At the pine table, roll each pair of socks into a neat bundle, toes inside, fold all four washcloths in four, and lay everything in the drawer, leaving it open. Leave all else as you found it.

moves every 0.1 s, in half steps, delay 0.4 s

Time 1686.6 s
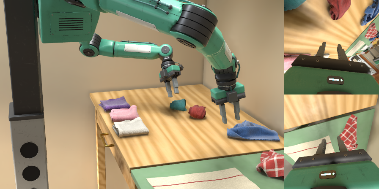C518 R582640602520598506595480523039e533544523 L538653718515582445553446435040e437600756

R496458486499470502500 L563474441508478515496
R494460486499470502500 L560476442508478515495
R495456488499470502500 L560474443506476514500
R494456490498470504500 L559474445506476514497
R493458492498470504500 L559474448508476515500
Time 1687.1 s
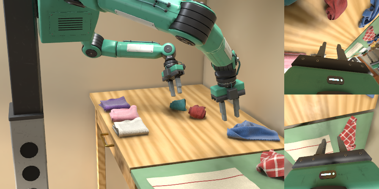C518 R581635600518598508592480534039e532540520 L545651711515584448562451439035e446601751

R494458490500472504500 L560476446507476517500
R495458488501472503500 L560476443505476516500
R495458488499470502500e496478491 L560474443506476514495
R494458490499470502500e498478495 L559474445506478514500
R493458492498470504500e498478495 L559474445506478514497
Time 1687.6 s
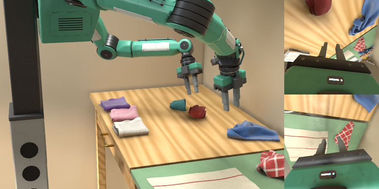C518 R580624597514598510579483559039e530534515 L562644696512589457581466452029e466599739

R493458492498470504500 L560476446506476514500
R495460493499472502500 L560474446506476514497
R495470493499480502500 L559474445508476515500
R496482495499488502500 L554476449507478513500
L532484469505488507500
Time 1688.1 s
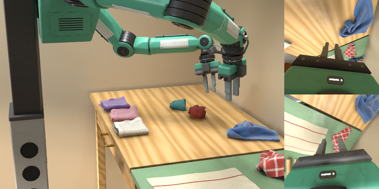C518 R579613594508599512560485578039e527528512 L579638681507593464593481470021e486590722

hold
R495496504
L494498503498500499500
hold
hold
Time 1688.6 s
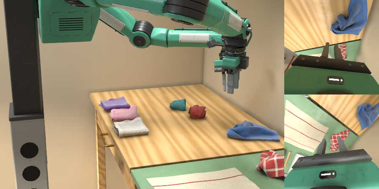C518 R579608592506599513549486586039e527527511 L593633669502595469599493485018e500578708

hold
R498498499 L497496501
hold
hold
hold
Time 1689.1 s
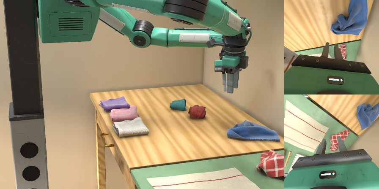C518 R579608592506599513550486586039e526527511 L592634669502595469599493486018e500578708

hold
R497502501 L497502501
R497512501e504514505 L497510501e505506498
R497524501e504528505 L496524503e504522500
R499536502e503542504 L496536503e505534498
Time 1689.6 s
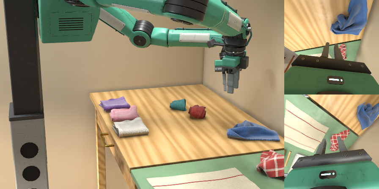C518 R579608592506599513550486586039e526527510 L592633670502595469599493486018e500578708

R499546502e504548505 L497546501e506538494
R496556503e504552505 L497556501e505540491
R496550503e504550505 L497550501e504540493
R497542501e503548504 L496542503e505538496
R497538501e503544504 L496538503e505538496
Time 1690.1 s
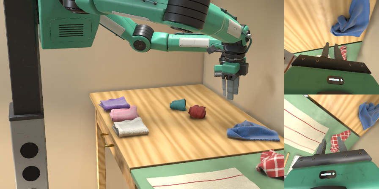C518 R579616592506599513550486586039e527535511 L592642670502595469599493486018e500586709

R495540502e503546504 L496540503e505538496
R496542503e503546504 L497542501e505538496
R497542501e503546504 L497542501e505538496
R499542502e503546504 L497542501e503540495
R497540501e503546504 L496540503e503540495
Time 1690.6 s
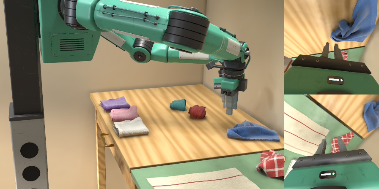C518 R579630592506599513550486586039e527547511 L592655670502595469599493486018e500598708

R497532501e502542501 L495532502e504538497
R497518501e502530501 L497518501e504524500
Le506504497
hold
hold
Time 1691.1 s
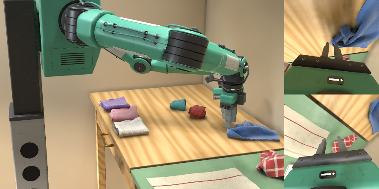C518 R579641592506599513550486586039e527559511 L592666670502595469599493486018e500610709

hold
hold
L497510501
L496520500
L496524500
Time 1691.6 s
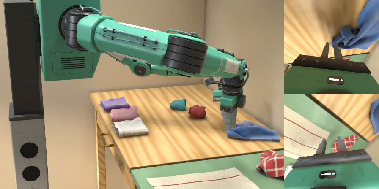C518 R579642592506599513550486586039e526560511 L593667670502595469599493486018e500612709

L496520500
L498518499
L496516498
L496514498
L496514500
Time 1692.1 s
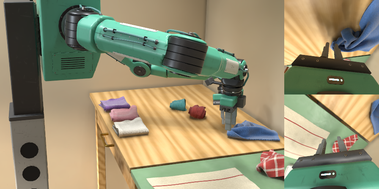C518 R579642592506599513550486586039e527560511 L592672669502595469599493486018e500612707

L496512498
L496510498
L497508496
L498506495
L498506495
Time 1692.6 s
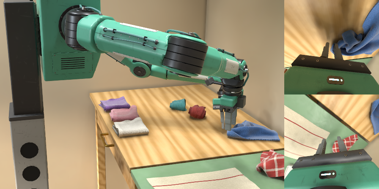C518 R579642592506599513550486586039e527560511 L592677669502595469599493485018e500612705

L496506495
hold
hold
hold
hold
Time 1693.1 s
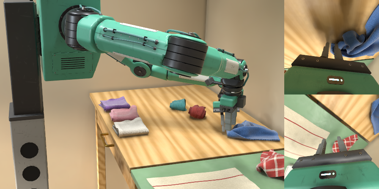C518 R579642592506599513550486586039e527560511 L593679667502595469599493486018e501612704

hold
L495498504
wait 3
L496496498503498499500
L496498495
L494500494504500500500
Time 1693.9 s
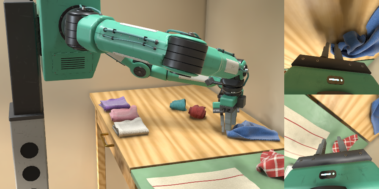C518 R579642592506599513550486586039e527560511 L592679667502595469599493486018e500612704

L496500495504500500500
L496500495504500500500
L495500497504500500500
hold
hold
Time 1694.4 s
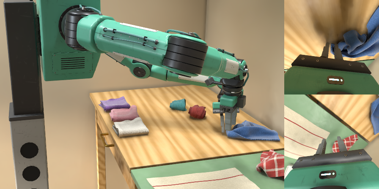C518 R579642592506599513550486586039e527560511 L592679667503596471599493486018e500612703

hold
L497498501500500500496
L500500500
L500498500500500500494
L498498499500500500495
hold
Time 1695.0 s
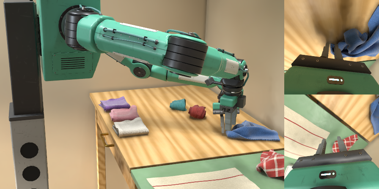C518 R579642592506599513550486586039e527560511 L592680666503597474599494486018e501612702

L497498501500500500497
L499498502
L497498501500500500504
L497498501
hold
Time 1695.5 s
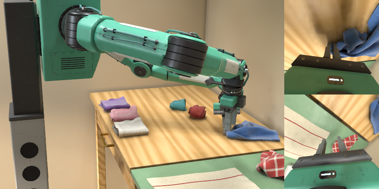C518 R579642592506599513550486586039e527560511 L593680665502597474599494486003e501611701

hold
L496498503501500498497
hold
hold
hold
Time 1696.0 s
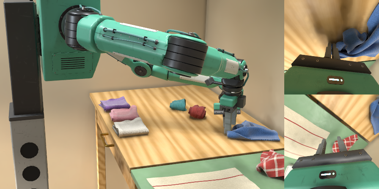C518 R579642592506599513550486586039e527560511 L593680665502597474599494486004e502610701

hold
L497498501500500500504
hold
hold
hold
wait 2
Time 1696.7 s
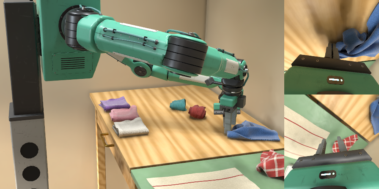C518 R579642592506599513550486586039e527560511 L593680665503597475599494486003e502611701

hold
L491490500499498497500
L487482500500496496500
L484478501502494496500
L484476501502494496500
L485476499502496496500
L486478501502496496500
L486478501502494496500
L486480501502494496500
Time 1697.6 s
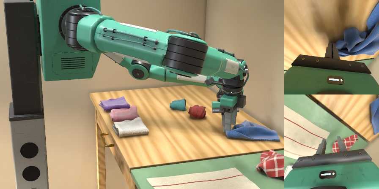C518 R579642592506599513550486586039e527560511 L591677665505597475599491488003e498615704

L490486502
hold
hold
hold
hold
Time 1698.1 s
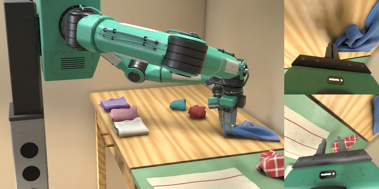C518 R579642592506599513550486586039e527560511 L588672665510597478599488493003e494620709

L480498499501496498500
L464500495501490498500e476524515
L457500495501488498500e471528516
L459500496501490498500e473526513
L458502494501490498500e473524508
L460502495501488498500
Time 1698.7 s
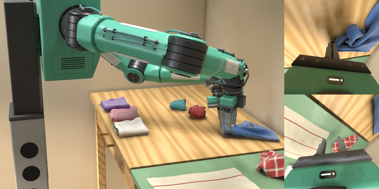C518 R579642592506599513550486586039e527560511 L587671665511597478599488494003e493621709

L460500495501488498500
L458500494503490499500
L460500495503490499500
L459500496501488498500
L460500495501488498500
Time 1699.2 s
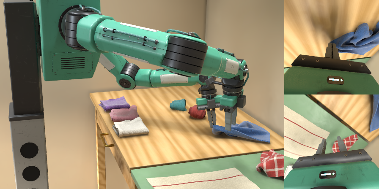C518 R579642592506599513550486586039e527560511 L576672663515597481599486504003e484629713

L460500495503490499500
L460502495503490499500
L460502495501490498500
L460502495501490498500e475514505
L457500495503488499500e477514506
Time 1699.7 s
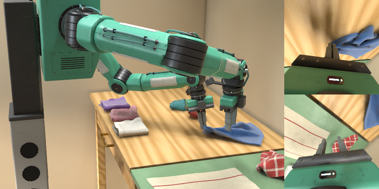C518 R579642592506599513550486586039e527560511 L565673661518597485598484515003e474636714

L459500496503488499500
L460502495501490498500
L460500495501490498500
L458500494503488499500
L460500495503488499500
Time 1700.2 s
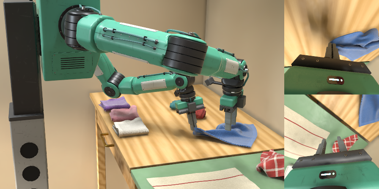C518 R579642592506599513550486586039e527560511 L555673659521597489596482524003e467640715

L464502495501490498500
L476502499501494498500
hold
L497498501
hold
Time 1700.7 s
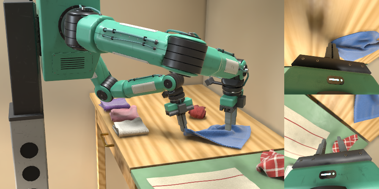C518 R579642592506599513550486586039e527561511 L544674657523597493592481534003e458645714

hold
hold
hold
L499498502
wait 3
R511518540498498499500
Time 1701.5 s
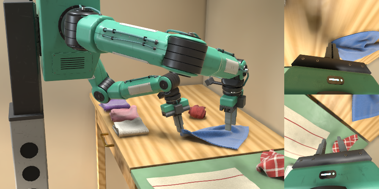C518 R579642592506599513550486586039e527561511 L542674657524597494592480535003e457646714

R523540576
R526550591497496501500
R526546584497496501500
R523542576496496498500
R518540568496498498500e539522580 L496498498
R516538560498498499500
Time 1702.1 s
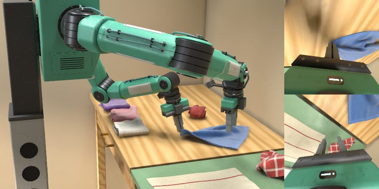C518 R583649605505599511548488587039e535565522 L542674657524597494592480535003e457645714

R516538551498498499500
R512536541497498501500
R510532532497496501500
R507532526
R505530521
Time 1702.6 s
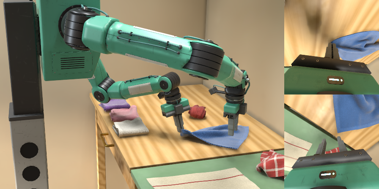C518 R589661622504600509546490588039e544572541 L542674656524597494592480535003e457645714

R503528515
R502528513
R503526511
R502524510
R500524509
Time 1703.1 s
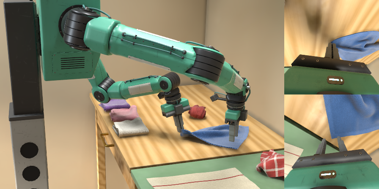C518 R591670629504600508544491589039e546578551 L542674656524597494592480535003e457645714

R500520504
R498510504e502502513
R497502501
hold
hold
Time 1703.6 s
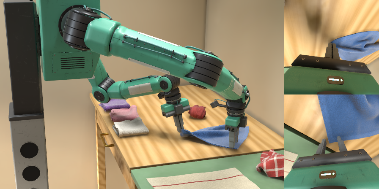C518 R592677631504600508544491589039e546582555 L542674656524597494592480535003e457645714

hold
hold
R496496503
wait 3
R499498502
R499500502
